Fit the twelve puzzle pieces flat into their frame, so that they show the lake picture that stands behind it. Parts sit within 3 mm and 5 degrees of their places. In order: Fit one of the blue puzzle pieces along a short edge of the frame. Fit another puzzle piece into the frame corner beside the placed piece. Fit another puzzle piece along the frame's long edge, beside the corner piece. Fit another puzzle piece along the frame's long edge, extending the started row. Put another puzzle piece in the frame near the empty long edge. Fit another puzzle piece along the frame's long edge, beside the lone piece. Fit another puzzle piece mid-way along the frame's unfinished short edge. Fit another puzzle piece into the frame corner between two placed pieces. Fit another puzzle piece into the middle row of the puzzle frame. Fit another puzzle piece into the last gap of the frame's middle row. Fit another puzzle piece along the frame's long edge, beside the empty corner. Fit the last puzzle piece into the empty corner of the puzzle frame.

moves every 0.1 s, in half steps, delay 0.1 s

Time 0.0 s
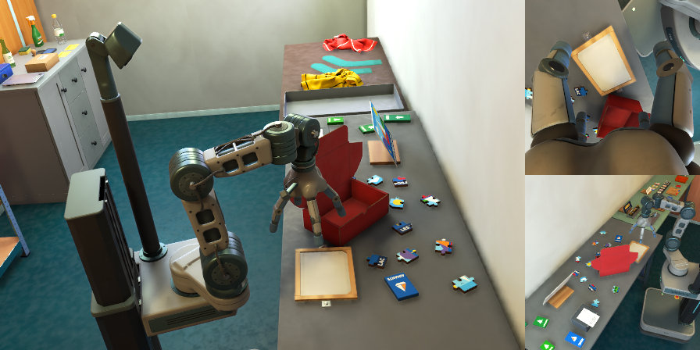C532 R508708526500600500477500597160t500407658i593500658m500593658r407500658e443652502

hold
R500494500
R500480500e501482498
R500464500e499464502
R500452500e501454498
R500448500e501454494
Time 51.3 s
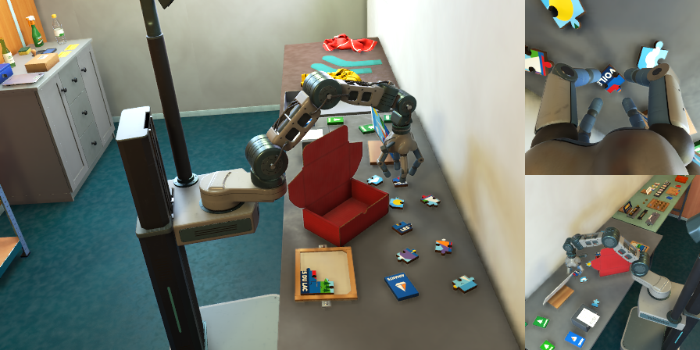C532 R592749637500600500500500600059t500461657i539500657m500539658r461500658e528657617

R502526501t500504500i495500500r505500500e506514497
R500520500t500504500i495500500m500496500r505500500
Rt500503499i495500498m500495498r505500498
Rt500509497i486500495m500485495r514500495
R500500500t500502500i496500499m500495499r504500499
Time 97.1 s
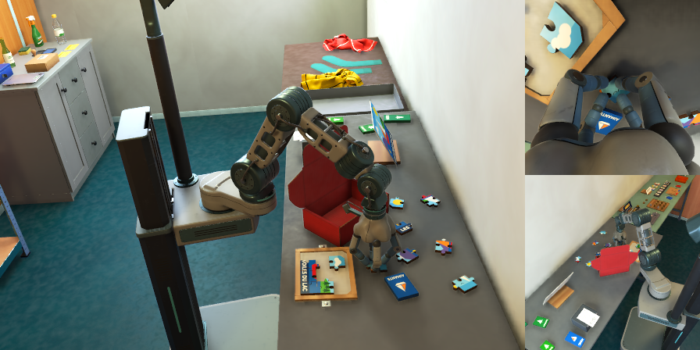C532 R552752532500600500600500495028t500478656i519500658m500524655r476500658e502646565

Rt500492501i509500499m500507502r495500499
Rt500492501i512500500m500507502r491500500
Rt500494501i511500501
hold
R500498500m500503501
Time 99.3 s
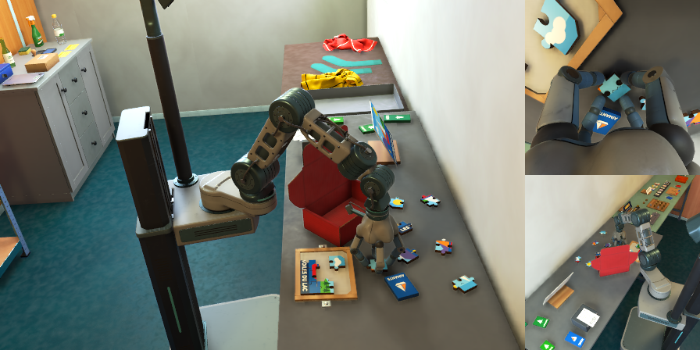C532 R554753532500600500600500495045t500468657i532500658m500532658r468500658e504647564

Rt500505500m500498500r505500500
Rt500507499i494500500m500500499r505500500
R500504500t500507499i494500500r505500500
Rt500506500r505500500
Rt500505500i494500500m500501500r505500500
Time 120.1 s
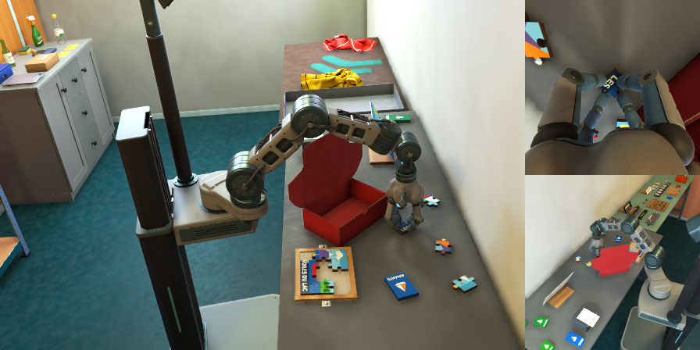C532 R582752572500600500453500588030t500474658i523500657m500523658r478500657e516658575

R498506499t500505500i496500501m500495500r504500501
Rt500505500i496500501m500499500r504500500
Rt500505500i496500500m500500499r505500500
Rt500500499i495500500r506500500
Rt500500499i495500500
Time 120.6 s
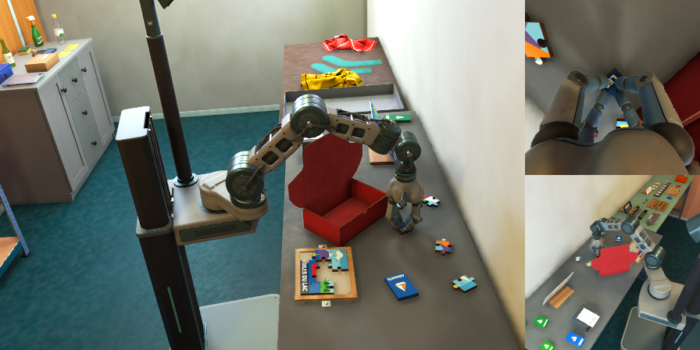C532 R582752572500600500453500588024t500478658i519500657m500521658r482500657e516658575

Rr505500500
Ri495500500r505500500
Ri495500500r499500500
R498508499499500502500r499500500
Ri496500500
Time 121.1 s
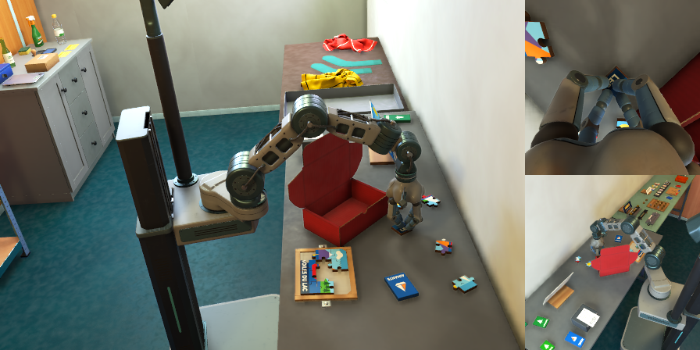C532 R582752572501600500453500588024t500478657i512500657m500522658r488500658e516658575

Ri496500500
Ri496500500
Rt500501499i499500499m500497499r502500499
Rt500504498i496500497m500493497r506500497
Rt500505498i496500497m500492497
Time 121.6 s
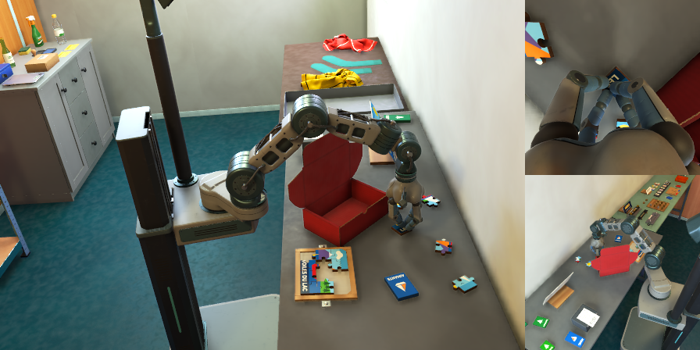C532 R582752572500600500453500588024t500478657i507500656m500522658r487500657e516658575

hold
Rr505500498
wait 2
R499498502
R497488501
R492470494500508500500
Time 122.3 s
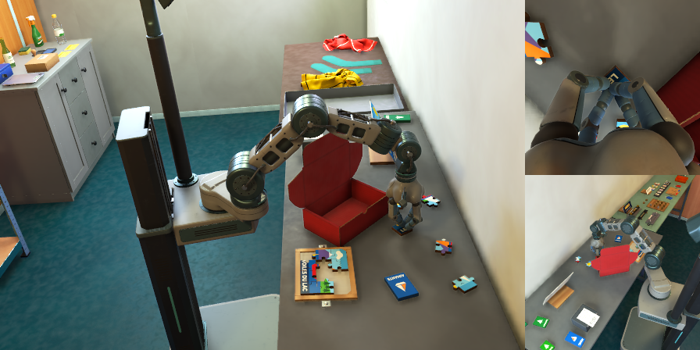C532 R582751572500600500453500588015t500482656i505500655m500516656r490500656e515657576

R481458485500518500500r504500498
R463456472500536500500t500501502i500500502m500499502r502500501
R445460458500552500500
R431464446502564501500t500502502m500498502r503500501
R424468442502570501500t500504500m500495500r505500500
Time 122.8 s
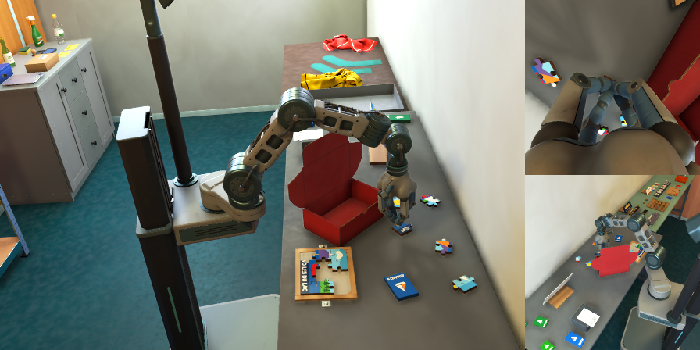C532 R570741564501600500489500599014t500483658i507500657m500516658r490500658e503649571

R426478443499566502500t500506500i499500500m500494500
R455490465499540502500t500506499m500493499
Rt500507500m500492499
Rt500508498m500491498
Rt500508498
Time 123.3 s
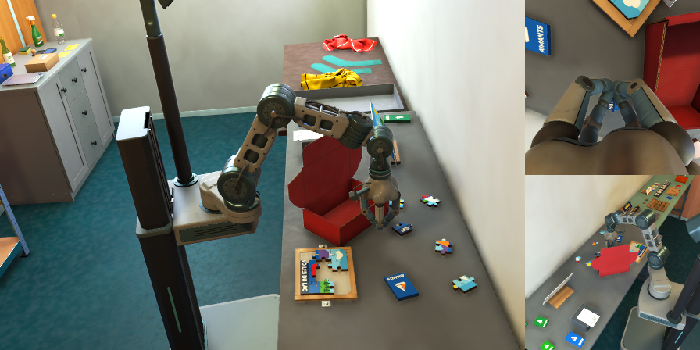C532 R561738556500600500520500598008t500487660i508500658m500513660r491500659e495645569

Rt500507496i493500496m500490495r509500496e498506495
Rt500507496m500490494
Rm500490495
R499500502m500490495
hold
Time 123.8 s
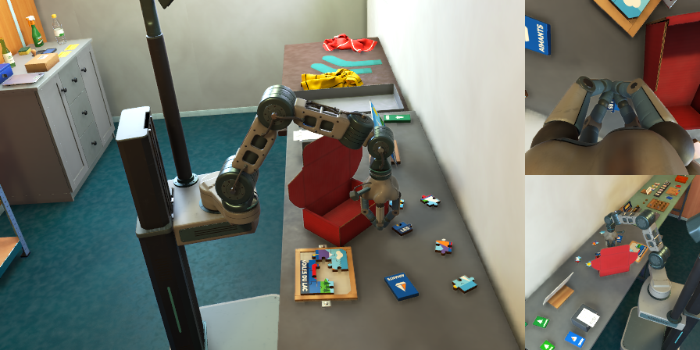C532 R560738556500600500519500598007t500487659i508500658m500513660r491500659e495645568

R500500500t500506497i494500497r508500496
R506494505500494500500t500502497i499500498m500496496r502500497
R517486515500484500500t500490499i513500500m500508498r489500499
R533488528500470500500t500483499i522500500m500519499r477500500
R547498540500456500500t500485500i520500500m500519499r477500500
R557510547500446500500t500488499i516500499r484500499
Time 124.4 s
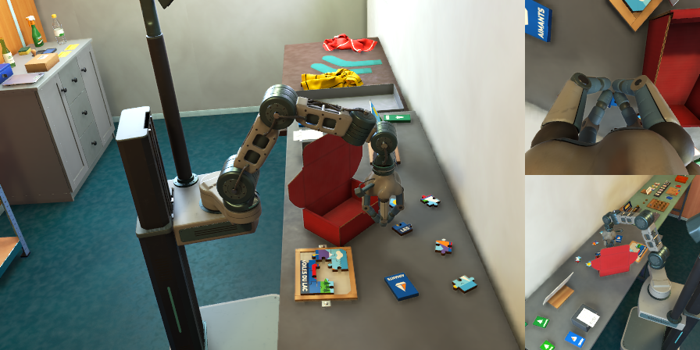C532 R564736559500600500508500600021t500479658i517500658m500519658r483500658e497646569

R559520547500444500500m500506499
R553532537500450500500t500497500i505500500
R547540527500460500500
R532540517501474498500i500500501
R520536510501484498500t500501500r501500500
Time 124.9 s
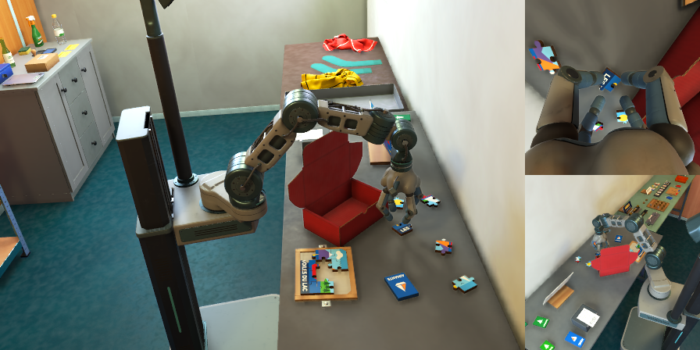C532 R579743570499600500460500592046t500467658i532500657m500532657r467500657e512655575

R510524503499492497500
R504512502
hold
R500500500500500500500
Ri500500499
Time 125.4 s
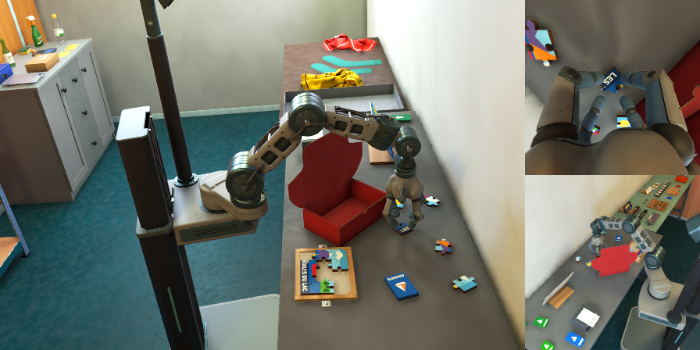C532 R581748571500600500455500589046t500468658i532500658m500533657r468500657e514656575

hold
hold
R500510500
R502522501500498500500
R502526501
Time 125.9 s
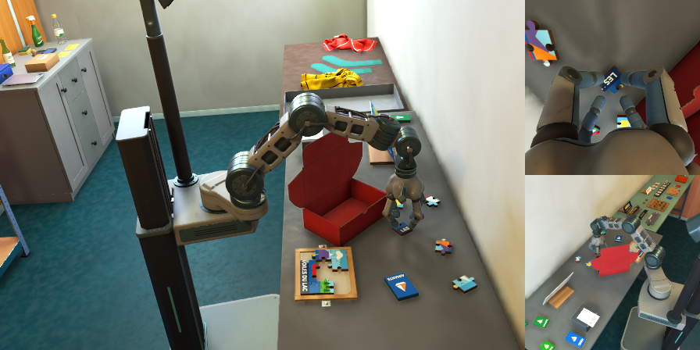C532 R581749571500600500455500589046t500468658i532500657m500533657r468500657e514656575

R502520501
R500512500
hold
hold
Rt500504500i498500500m500497500r503500500
Rt500505500i496500500m500495500r504500500
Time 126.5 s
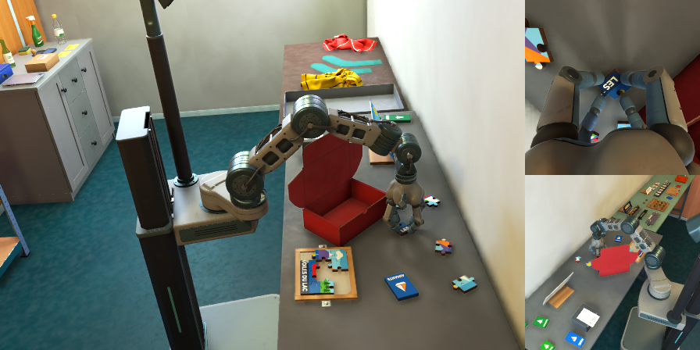C532 R582753571500600500454500589045t500468658i532500657m500533657r468500657e516658575

Rt500505500r504500500
Rt500505500i496500500m500495500r505500500
Rt500505500i495500500m500495500r505500500
Rt500505500i495500500m500495500r506500500
Rt500506500i494500500m500495500r507500499
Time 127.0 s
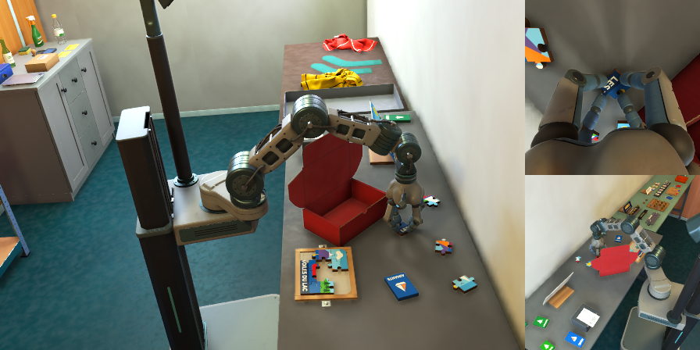C532 R582753571500600500454500589029t500477658i529500658m500525657r472500658e516658575

Rt500506500i494500500m500495500r507500499
Rt500506500i499500500m500495500r503500500
Rt500502499i496500498m500498499r504500498
R499506502t500505497i491500496m500493496r509500496
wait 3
R499498502
R497488501
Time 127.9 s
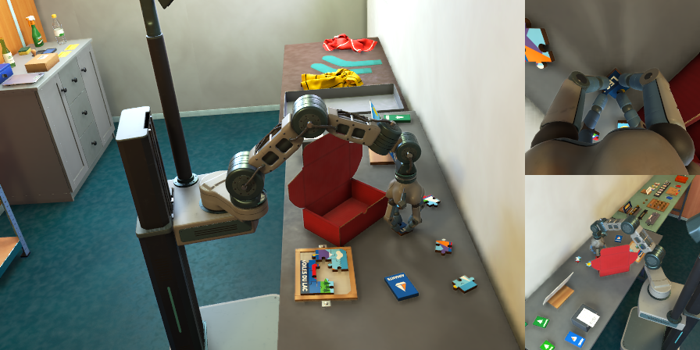C532 R582752571500600500454500589024t500480658i527500658m500523657r474500658e516658575

R492470494500506500500
R482458486500516500500
R463456472500536500500
R442460459500554500500
R430464448502564501500
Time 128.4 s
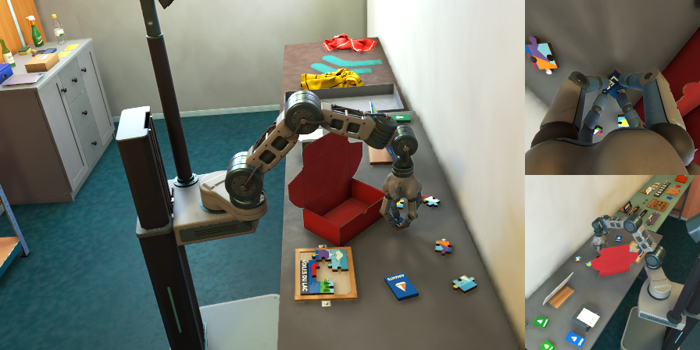C532 R577745568500600500467500594024t500480658i527500658m500523657r474500658e510653574

R426468443502570501500e431470469
R422476442502572501500
R419482440499570502500
R418488441499570502500
R419492444502570501500
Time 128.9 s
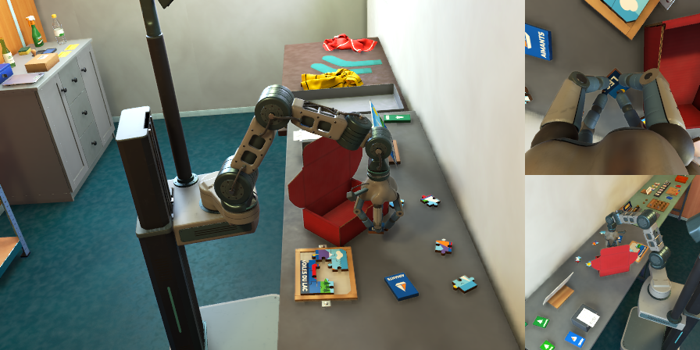C532 R555737552500600500536500593024t500480658i527500658m500523657r474500658e488643566

R414494444502570501500
R412500448499570502500
R409508466499570502500
R405516487502570501500
R403520504502568501500
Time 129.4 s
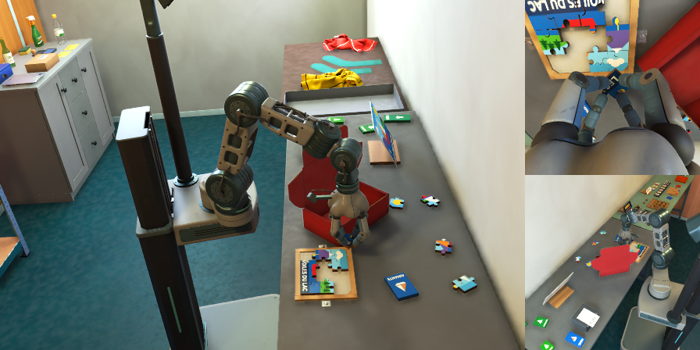C532 R534737540500600500582500557024t500480658i527500658m500523657r474500658e473639564

R405524514499566502500
R416524519499560502500
R427526519502552501500e448496509
R450528514502536501500e470500500
R471528508500520500500e489500494
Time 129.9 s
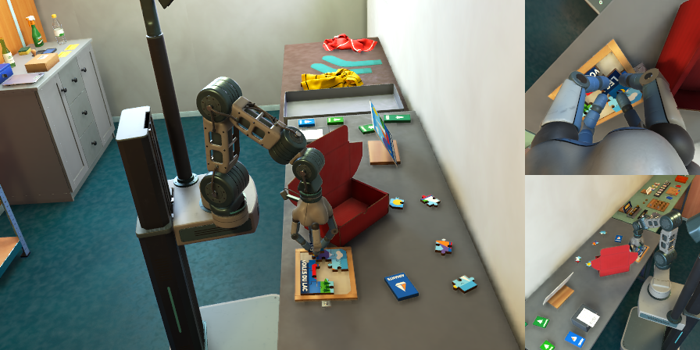C532 R510743544500600500600500503024t500480658i527500658m500523657r474500658e456636567

R488520505500510500500e500502491
R495510502e501502494
Re502502496
hold
hold
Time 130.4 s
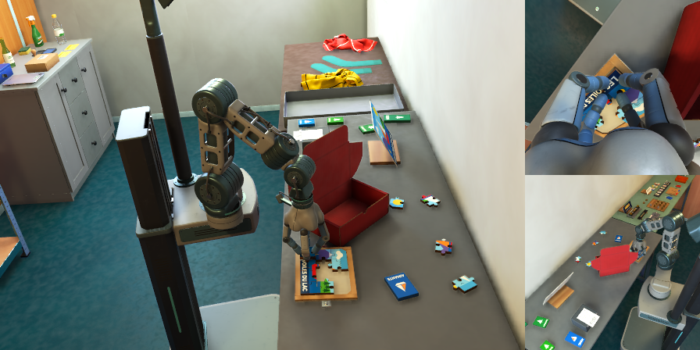C532 R506748545500600500600500493024t500480658i527500658m500523657r474500658e455636566

R500500500
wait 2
R500502500
hold
R498504499
R498508499
R500510500500498500500
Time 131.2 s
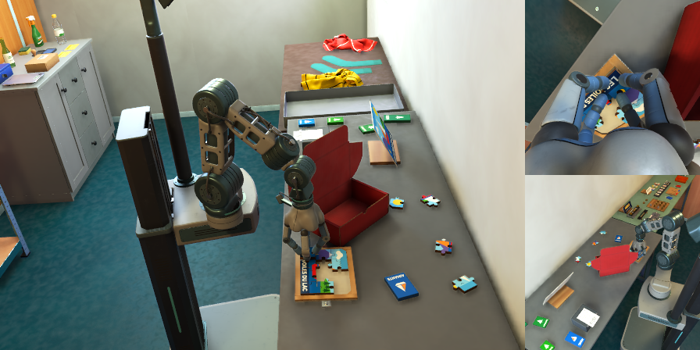C532 R506748545500600500600500493024t500480658i527500658m500523657r474500658e455636566

R501508498
hold
R500502500
hold
hold
hold
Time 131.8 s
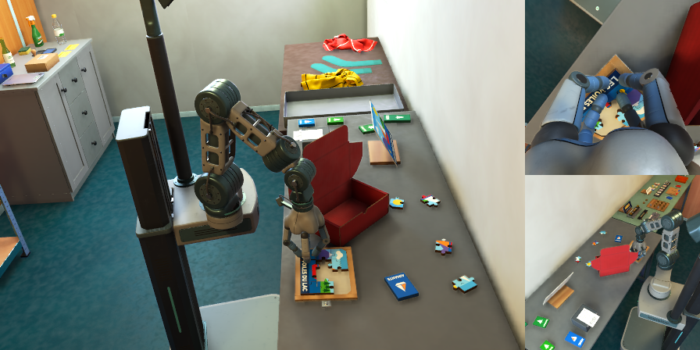C532 R506750545500600500600500494024t500480658i527500658m500523657r474500658e456636565

Rt500500498i496500497m500498498r504500497
Rt500490500i504500499m500507500r496500499
Rt500486499i509500499m500514500r490500499
Rt500484500i511500500r488500500
Rt500490500i508500500r491500500
Rm500504500r496500500
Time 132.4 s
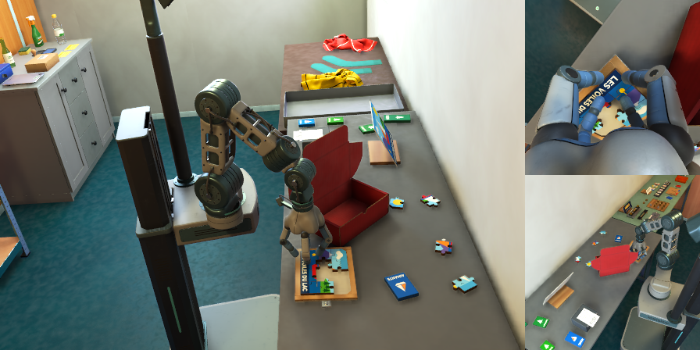C532 R506750545500600500600500494051t500465657i536500657m500535657r465500657e456636565

Ri501500500
hold
R500498500
R500496500
R500488500
R503476499500496500500
R517456498500486500500
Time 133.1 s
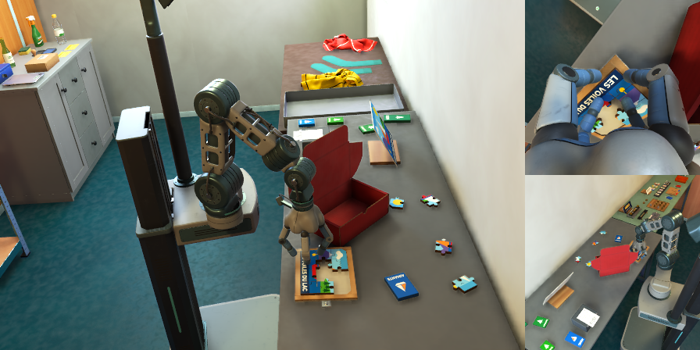C532 R506749545500600500600500494056t500462657i538500657m500537657r462500657e456636566

R534436495500476500500
R551420493499460502500
R565410491499448502500
R575406490500444500500
R575408490502444501500
